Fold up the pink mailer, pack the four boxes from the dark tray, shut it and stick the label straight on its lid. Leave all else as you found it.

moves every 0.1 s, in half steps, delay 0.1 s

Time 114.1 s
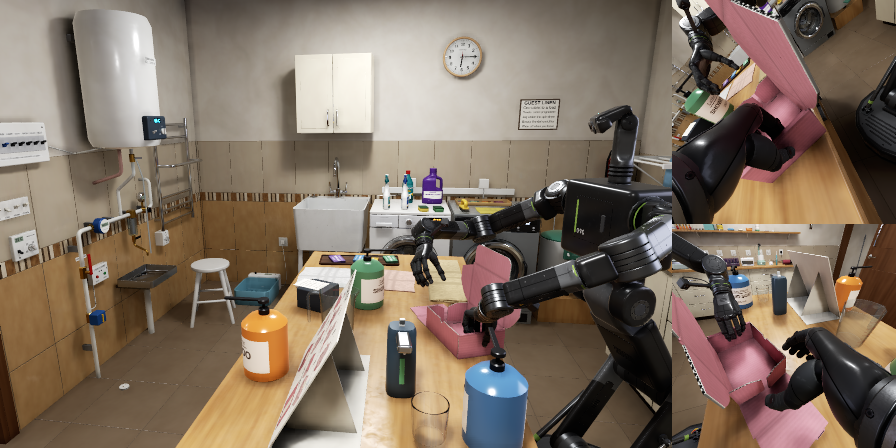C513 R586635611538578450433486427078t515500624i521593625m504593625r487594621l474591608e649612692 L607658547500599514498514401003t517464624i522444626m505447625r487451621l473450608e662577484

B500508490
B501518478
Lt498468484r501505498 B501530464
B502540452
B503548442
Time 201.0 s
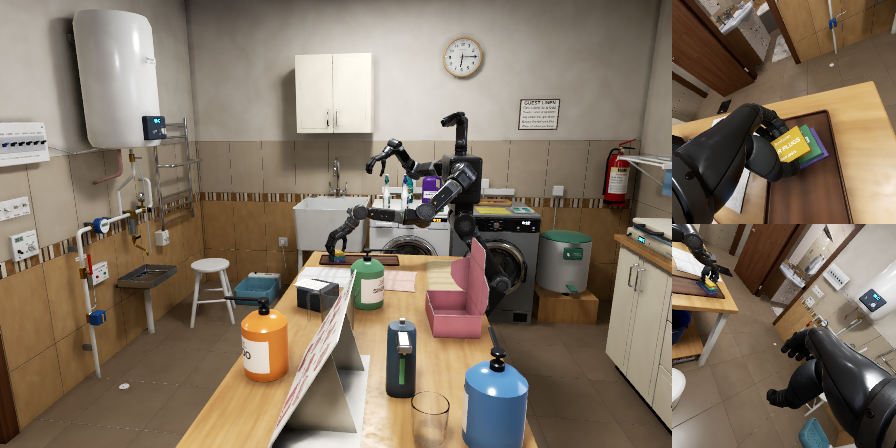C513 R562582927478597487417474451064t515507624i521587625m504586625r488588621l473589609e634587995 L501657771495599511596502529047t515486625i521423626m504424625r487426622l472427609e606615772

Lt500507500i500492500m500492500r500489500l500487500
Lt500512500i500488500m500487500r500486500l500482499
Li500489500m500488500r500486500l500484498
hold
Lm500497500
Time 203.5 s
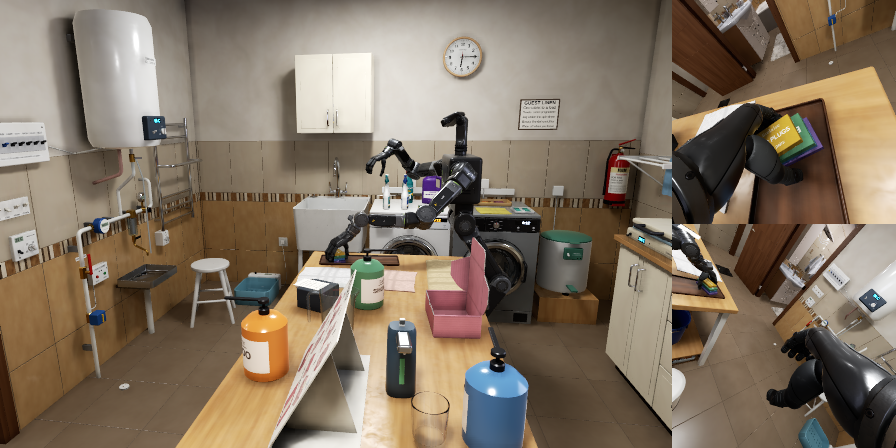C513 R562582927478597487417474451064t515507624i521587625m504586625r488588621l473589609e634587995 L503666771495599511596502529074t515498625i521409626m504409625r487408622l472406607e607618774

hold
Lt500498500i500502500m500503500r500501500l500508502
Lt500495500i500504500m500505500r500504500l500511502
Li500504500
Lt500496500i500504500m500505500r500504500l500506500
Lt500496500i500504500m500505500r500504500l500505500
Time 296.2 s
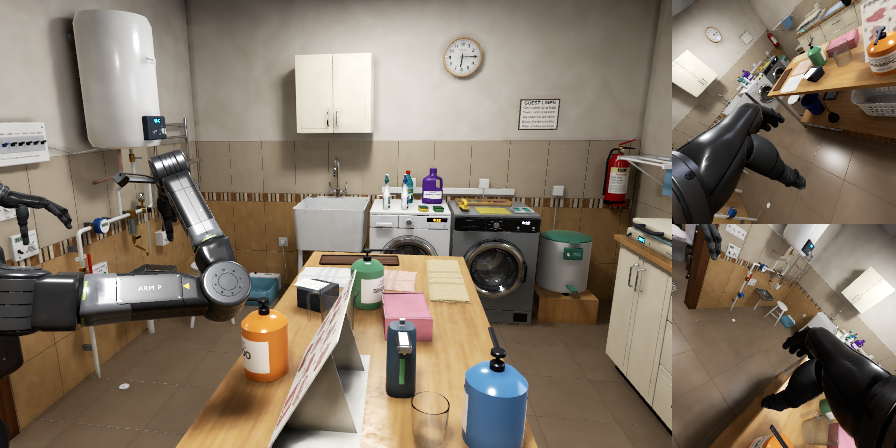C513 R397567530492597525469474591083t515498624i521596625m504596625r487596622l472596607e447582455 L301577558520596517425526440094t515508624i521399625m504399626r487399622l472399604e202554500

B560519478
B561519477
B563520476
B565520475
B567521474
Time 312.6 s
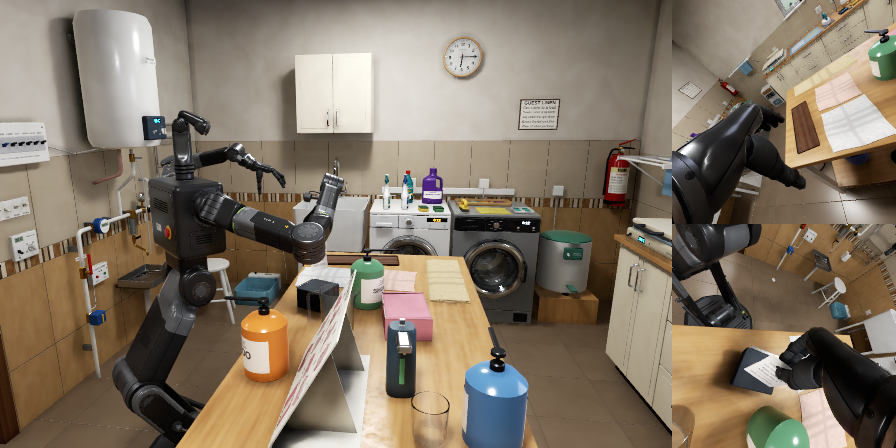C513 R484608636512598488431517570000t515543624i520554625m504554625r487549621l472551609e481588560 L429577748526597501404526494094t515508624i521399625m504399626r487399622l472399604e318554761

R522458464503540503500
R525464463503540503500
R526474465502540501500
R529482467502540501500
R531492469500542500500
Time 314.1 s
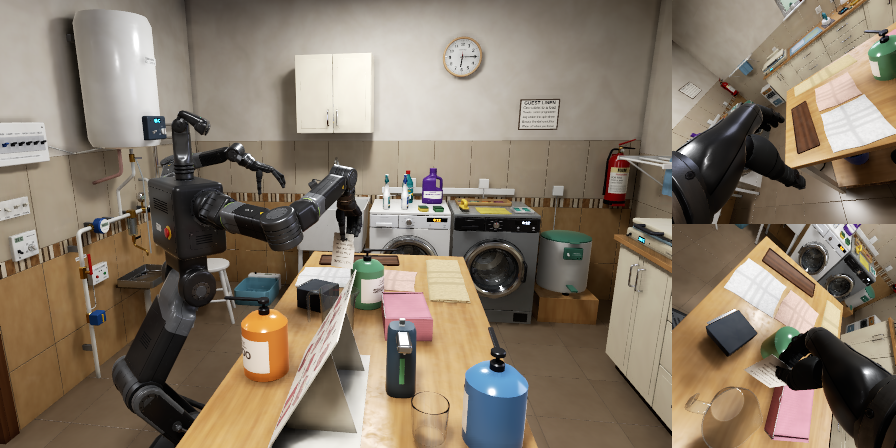C513 R507598613496598483523518596000t515543624i521554625m504553626r487549621l472551609e466571537 L429577748526597501404526494094t515508624i521399625m504399626r487399622l472399604e318554761

R545504477496540502500
R546504478496540502500
R546504478495540503500
R545504480495540503500
R545504480495540503500
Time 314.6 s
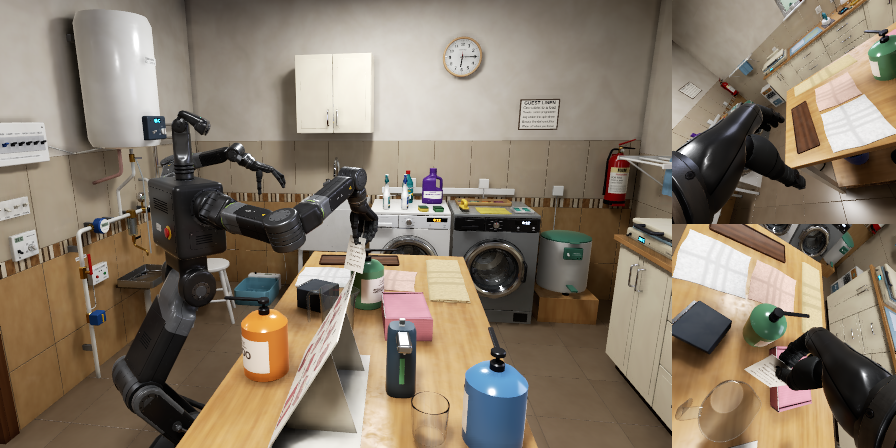C513 R520599606486597482557523579000t515543624i521554625m505553626r487549621l472551609e468573539 L429577748526597501404526494094t515508624i521399625m504399626r487399622l472399604e318554761

R545506480495540503500
R544508482495538503500
R545512483495540503500
R544516484495540503500
R544526484495540506500
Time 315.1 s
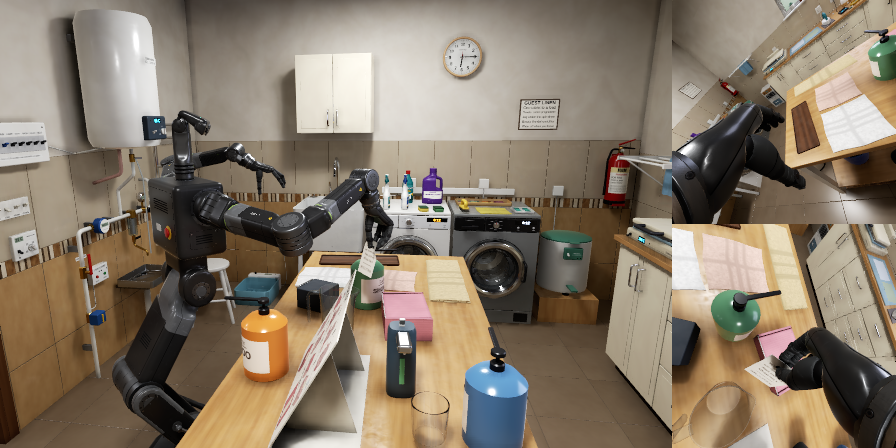C513 R531602601477596485580528554000t515543624i521554625m505553626r487549621l472551609e472578545 L429577748526597501404526494094t515508624i521399625m504399626r487399622l472399604e318554761

R544536487496538507500
R545544486496538507500e520510527
R545550486495538509500e517510527
R544552484495540509500e519518534
R543554486498540509500e519522536
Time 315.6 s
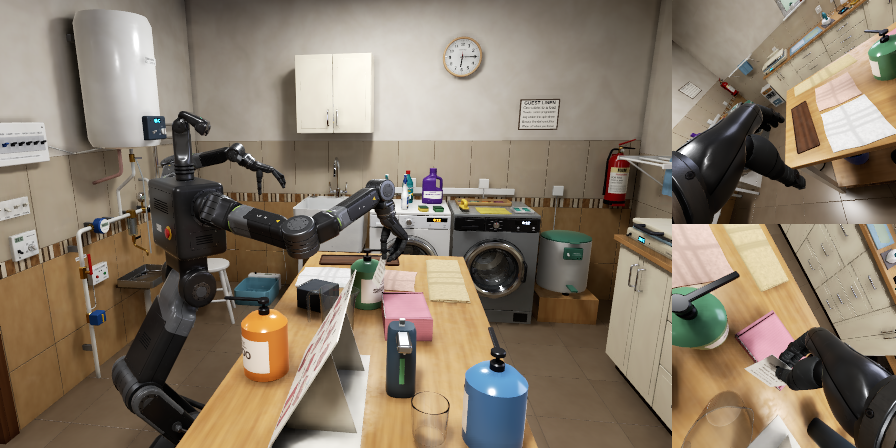C513 R543611597466593492591535523000t515543624i521554625m505553626r487549621l472551609e477581551 L430577748526597501404526494094t515508624i521399625m504399626r487399622l472399604e318554761

R541554487498538509500e516522537
R537548489499534507500e518516535
R522530492499520504500
hold
hold
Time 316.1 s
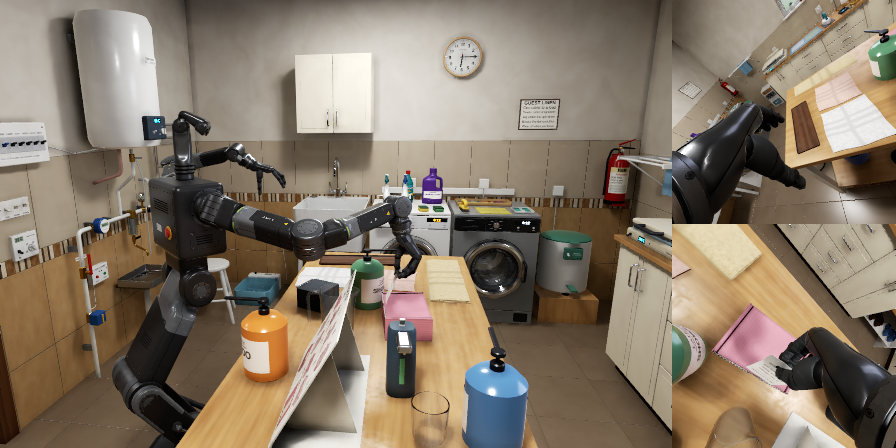C513 R552624595457590502590543496000t515543624i521554625m505553626r487549621l472551609e482586560 L430577748526597501404526494094t515508624i521399625m504399626r487399622l472399604e318554761

hold
Rt501510497i500495498m500495497
R499496502
R497496503
R497494503
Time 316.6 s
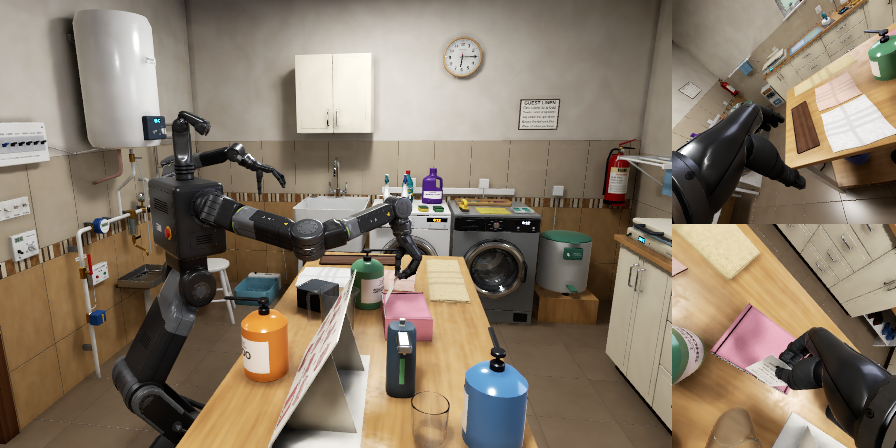C513 R552624594458591502590542496000t515543624i521554625m504553625r487549621l472551609e482586560 L430577748526597501404526494094t515508624i521399625m504399626r487399622l472399604e318554761

hold
hold
hold
R500508513498492490500
R501520524497482482500
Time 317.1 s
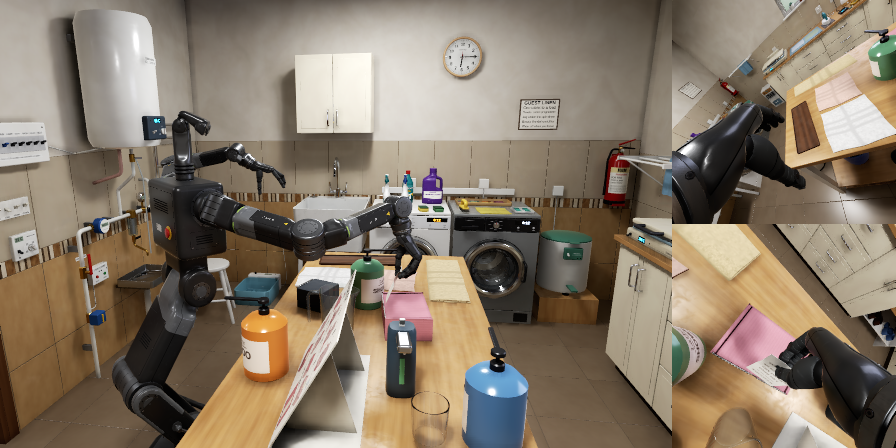C513 R552623595458591502590542496000t515543624i521555625m504553625r487549621l472551609e482585560 L430577748526597501404526494094t515508624i521399625m504399626r487399622l472399604e318554761

R502526520497484485500
R502524507
R513522500
R524522499
R531524500
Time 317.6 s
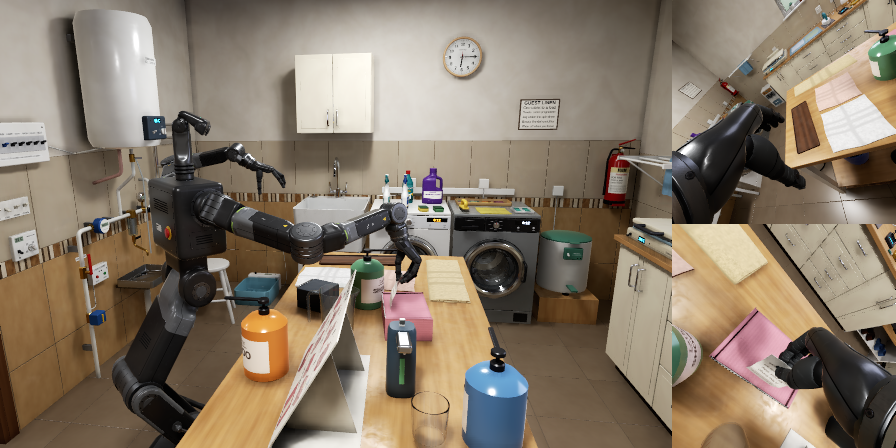C513 R553629598466594497594534503000t515543624i521555625m504553625r487549621l472551609e481588559 L430577748526597501404526494094t515508624i521399625m504399626r487399622l472399604e318554761

R533526498
R528528500
R524530499
R518534500
R517536498
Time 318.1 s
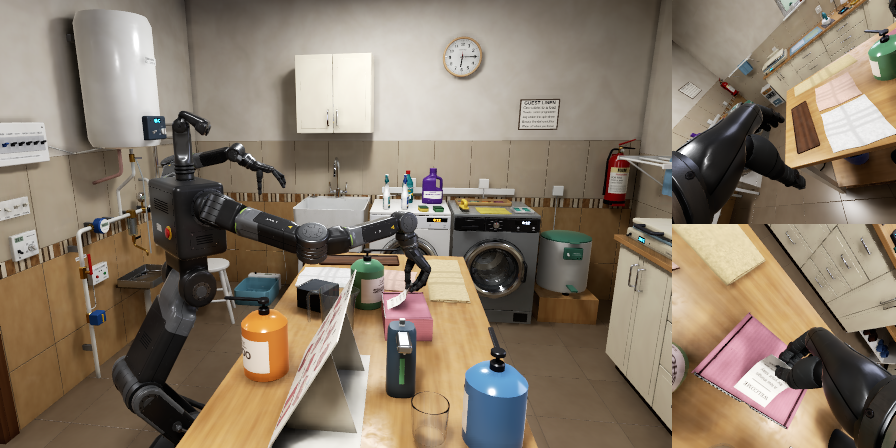C513 R562637597465594497594535503000t515543624i521555625m504553625r487549621l472551609e484590567 L430577748526597501404526494094t515508624i521399625m504399626r487399622l472399604e318554761

R511538499
R507536498
R503524500
hold
hold
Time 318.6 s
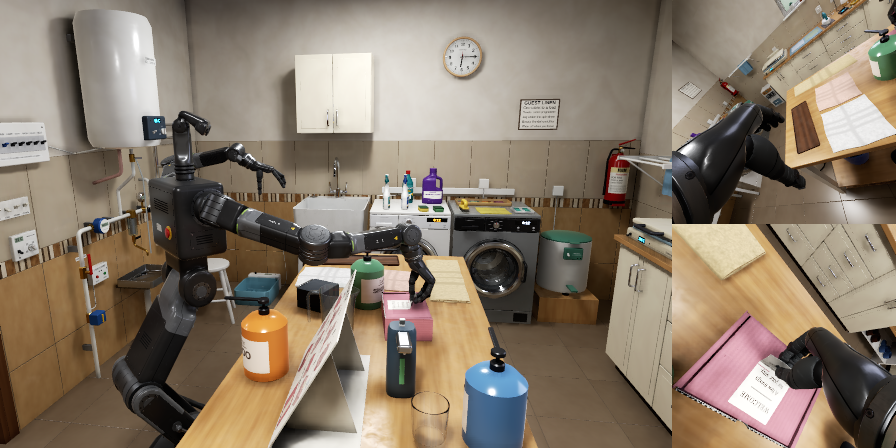C513 R565646597465594497594535503000t515543624i521555625m504553625r487549621l472551609e485593572 L430577748526597501404526494094t515508624i521399625m504399626r487399622l472399604e318554761

hold
R494498501500502497500t500505498i500497499m500497498
R493496499t500499500i500499500m500499500
R491496498501506496500i500501500m500501500r500501500l500501500
R487496497501508493500t500498500i500502500m500502500r500502500l500502500
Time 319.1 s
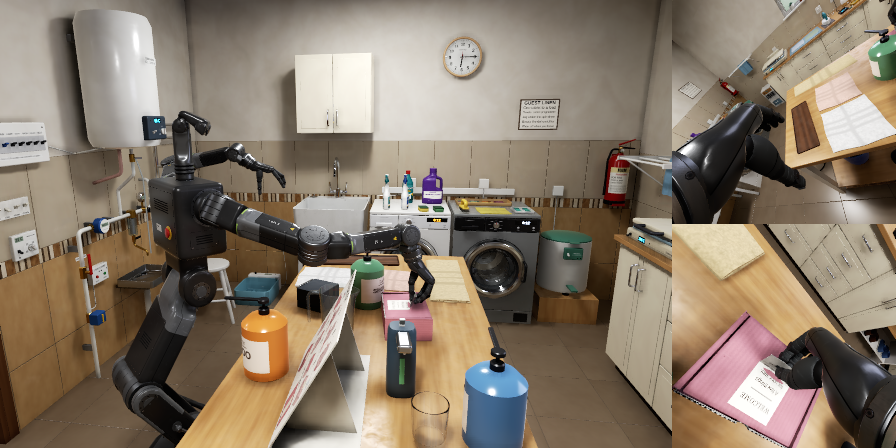C513 R565646597467594497594533503000t515543624i522555625m504553625r487549621l472551609e484593570 L430577748526597501404526494094t515508624i521399625m504399626r487399622l472399604e318554761

R484496497502510488500t500498500i500503500m500503500r500503500l500503500
R483496496502508488500t500498500i500503500m500504501r500504500l500504500
R484498497501508486500t500491500i500508500m500510501r500514501l500509500
R486500499501506486500t500485500i500513500m500514500r500518500l500515500
R488502498501504486500t500481500i500517500m500521500r500520500l500516500
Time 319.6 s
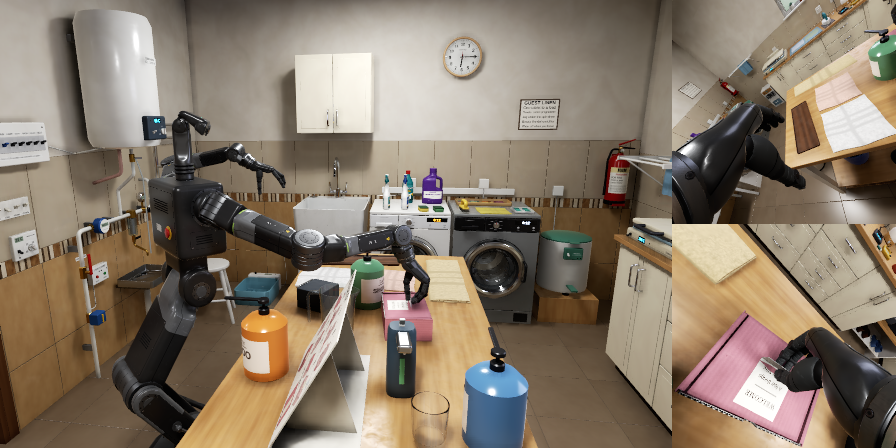C513 R562646597475597500597525496005t515538624i522560625m504557625r487555622l472556609e480594561 L430577748526597501404526494094t515508624i521399625m504399626r487399622l472399604e318554761

R488504498499502486500t500480500i500518500m500525500r500518500l500517501
R487506500498500483500t500481500i499518500m500527499r500513500l500521500
R483506502500500482500t500481500i499519500m500531497r500515500l500519499
R482504500500500482500t500482500i499522499m500518500r500517500l501516497
R483504502500500482500i500521498m500504502r500515500l501509497
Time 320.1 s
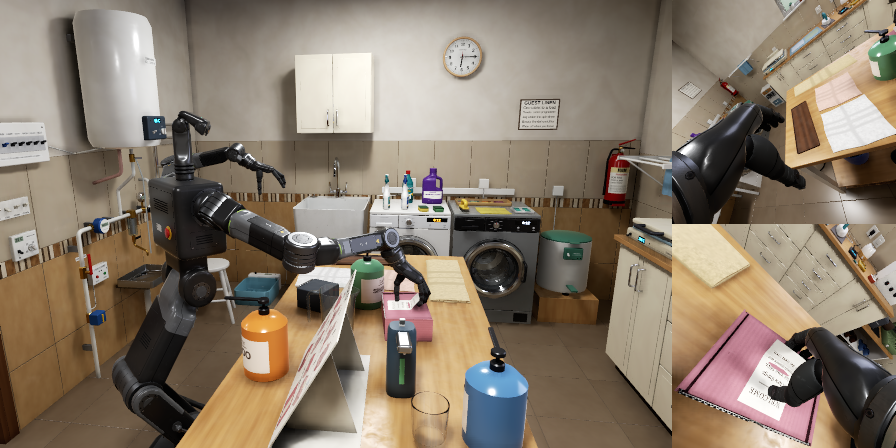C513 R560647597489599501599511495064t515510625i521585626m504593623r487582622l472586610e475593553 L430577748526597501404526494094t515508624i521399625m504399626r487399622l472399604e318554761

R489502501500500482500i500514497m500495503l500507497
R493498502500500482500i500499500
R498498499498500480500i500492502l499503499
R502502501500500482500i500491502
R504502501500500487500
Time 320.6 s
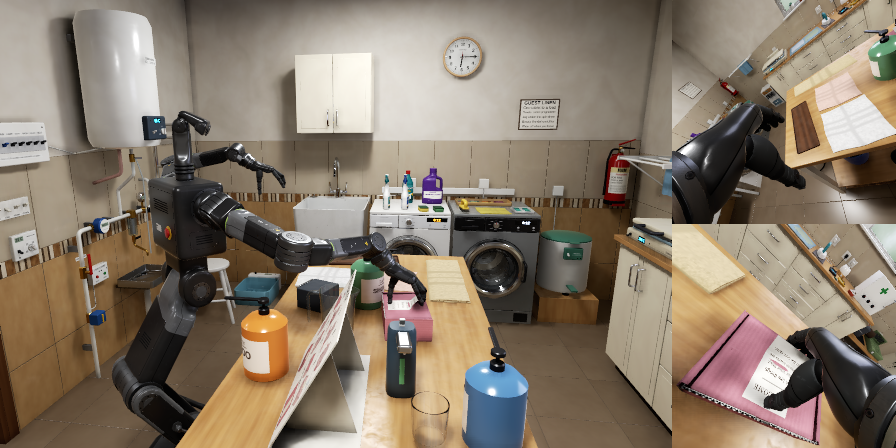C513 R558648597506600500600494494086t515497625i521602625m504596625r487597622l473595607e471590546 L430577748526597501404526494094t515508624i521399625m504399626r487399622l472399604e318554761

R504502501t500501500i501500500
R507502501t500507501i500499500m500498500
R510502500t500513502i500497501m500497500
R510502500t501514502i500495501
R510502500
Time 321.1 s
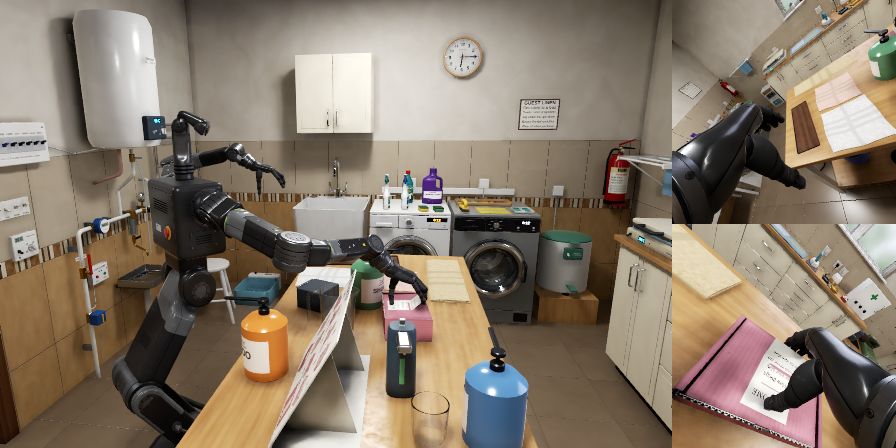C513 R560647597511599500599489494083t515497624i521596626m504595625r487597622l472597606e471590546 L429577748526597501404526494094t515508624i521399625m504399626r487399622l472399604e318554761

R508504499499500502500t501507500i500499500
R508504499t500504500
Rt500501500i500502500m500501500
Rt500499500i500501499
Rt500499500i500501499m500502500
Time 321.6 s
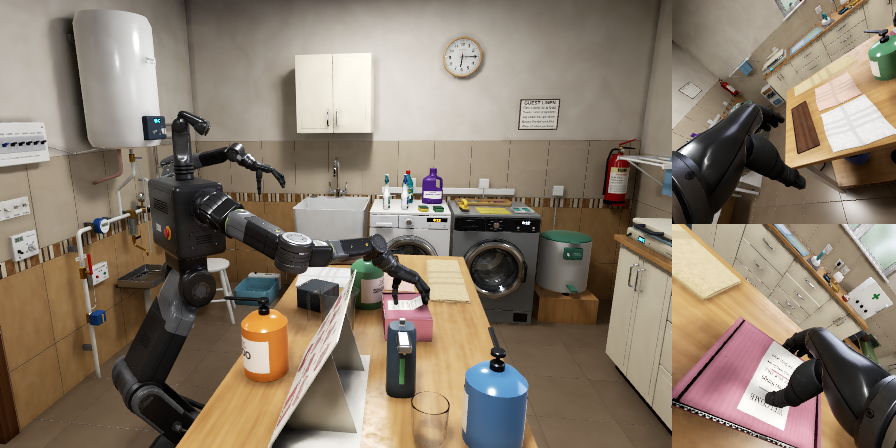C513 R561647597510600500599490494076t515503625i521593626m504593625r487597622l472597606e472591547 L429577748526597501404526494094t515508624i521399625m504399626r487399622l472399604e318554761

Rt500498500i500501499
hold
R503492500498500496500t500498500i500501500
R510474498499500492500t500495499i500501500m500501500
R524468496499500489500
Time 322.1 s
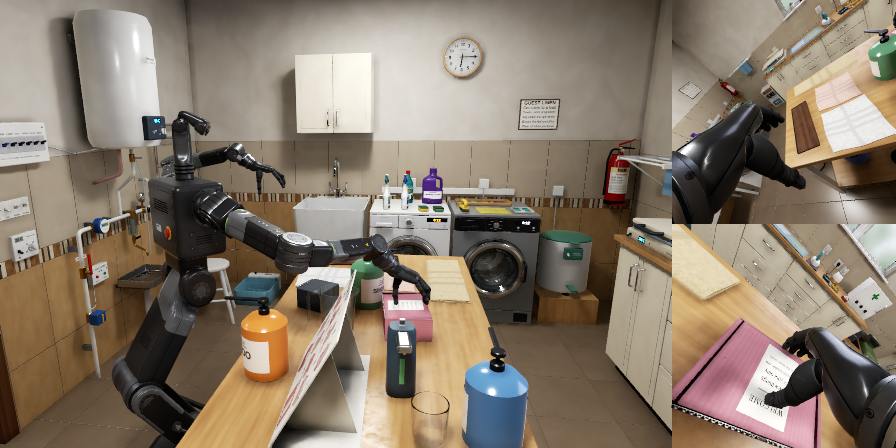C513 R562647596510599499599489494079t515501625i521595625m504595625r487597622l472597606e472591548 L429577748526597501404526494094t515508624i521399625m504399626r487399622l472399604e318554761

R539480496t500498499
R540502499e515512526
R524516499e509510518
R507520501
R497518500
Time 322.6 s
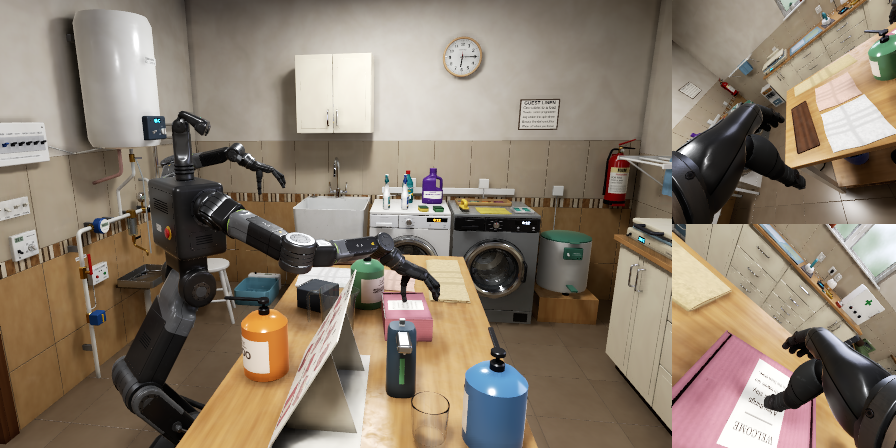C513 R570645596515599499599485495083t515498624i521596625m504596625r487597622l472597606e474593551 L430577748526597501404526494094t515508624i521399625m504399626r487399622l472399604e318554761

R500500500501500498500
R503484500
R521478499
R545482498
R552496499
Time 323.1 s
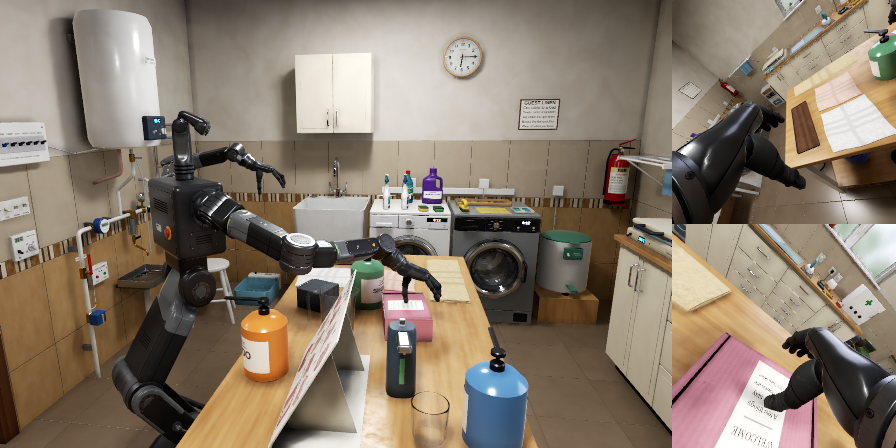C513 R571644595516599499599484494083t515498624i521596625m504596625r487597622l472597606e475593552 L429577748526597501404526494094t515508624i521399625m504399626r487399622l472399604e318554761

R538502501
R518508500
R504516498
R498508499
R500488500
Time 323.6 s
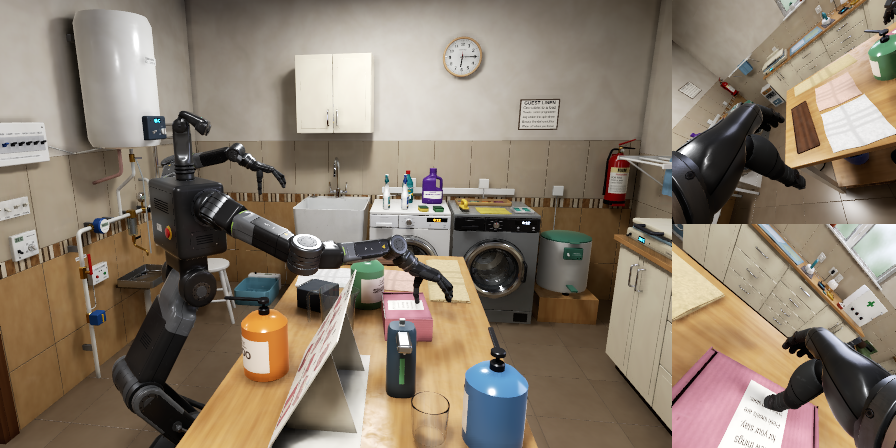C513 R580646595515599499599485495083t515498624i521596625m504596625r487597622l472597606e478597560 L430577748526597501404526494094t515508624i521399625m504399626r487399622l472399604e318554761

R501480498
hold
R500490500
hold
R497496500
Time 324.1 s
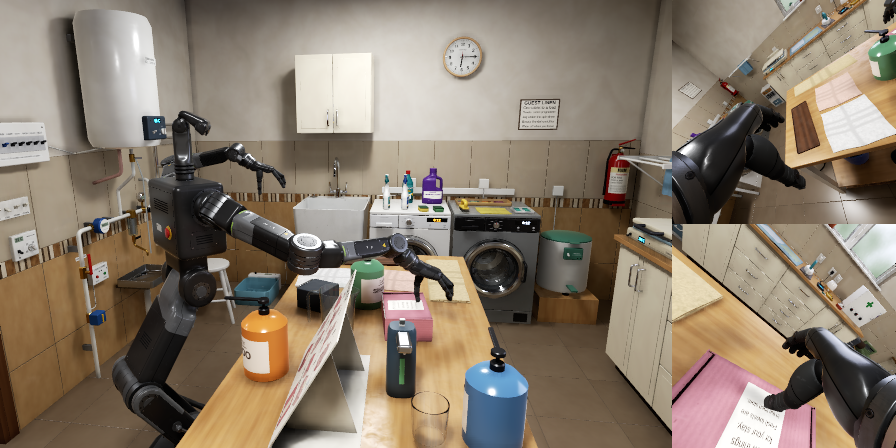C513 R580644595516599499599484495083t515498624i521596625m504596625r487597622l472597606e478596560 L430577748526597501404526494094t515508624i521399625m504399626r487399622l472399604e318554761

R497492500
R497458500
R496420502
R489396507500496500500
R478398518499490502500
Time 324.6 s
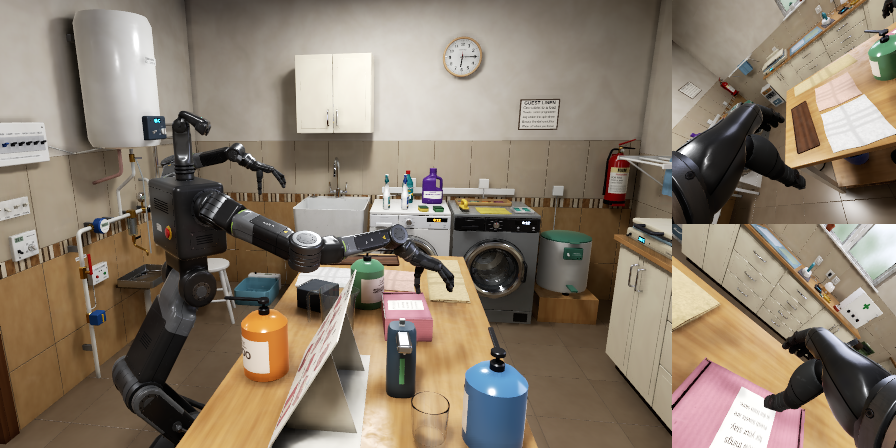C513 R580637595516599499599484494083t515498624i521596625m504596625r487597622l472597606e479594559 L430577748526597501404526494094t515508624i521399625m504399626r487399622l472399604e318554761

R456410534499480504500
R440424551501472506500
R426434561501466506500
R421442565499464507500e491474477
R420448566499464507500
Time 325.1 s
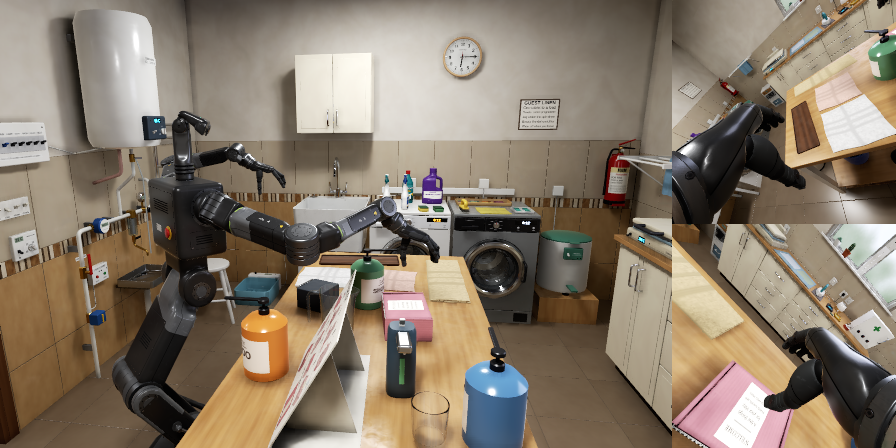C513 R567615606513599502598487515083t515498624i521596625m504596625r487597622l472597606e477587553 L430577748526597501404526494094t515508624i521399625m504399626r487399622l472399604e318554761

R426452561499466507500
R451468540499478504500
R480486518500490503500
R496498505
hold
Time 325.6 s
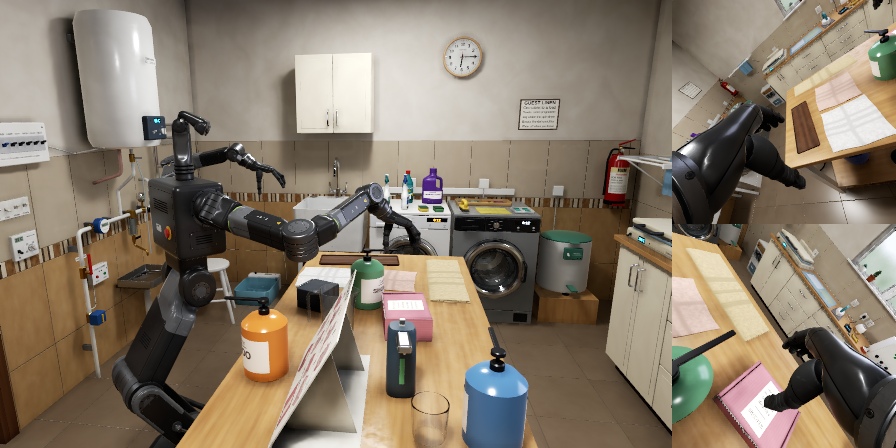C513 R555607616509600503594491534083t515498624i521596625m504596625r487597622l472597606e477583551 L429577748526597501404526494094t515508624i521399625m504399626r487399622l472399604e318554761

hold
hold
hold
hold
hold
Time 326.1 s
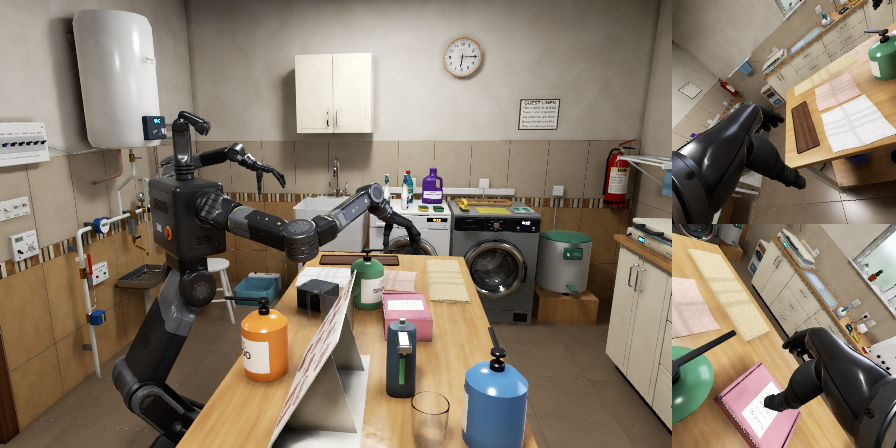C513 R555607616508600503594491534083t515498624i521596625m504596625r487597622l472597606e477584551 L430577748526597501404526494094t515508624i521399625m504399626r487399622l472399604e318554761

hold
hold
hold
hold
hold
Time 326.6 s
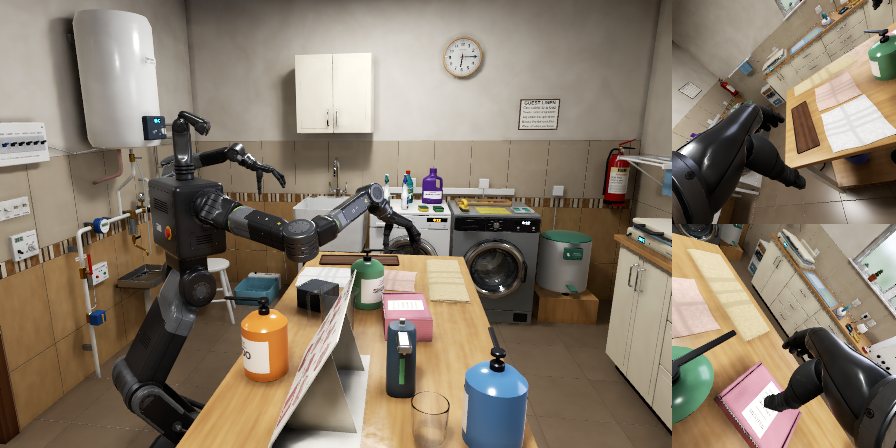C513 R555607616508600503594491534083t515498624i521596625m504596625r487597622l472597606e477584551 L430577748526597501404526494094t515508624i521399625m504399626r487399622l472399604e318554761

done
